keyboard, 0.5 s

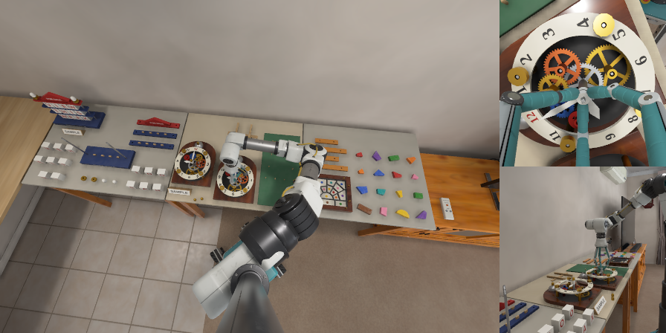R -86 1130 410, 1 100 0, -91 1 -41, 11, tips 0 -11 199, 11 6 199, -10 6 199. Base. Head -39 67. Camera 1228, 0 92 39, 100 0 0

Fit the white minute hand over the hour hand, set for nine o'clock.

> r5 x11 thumb 0 -17 7 index 24 13 12 middle -23 13 12
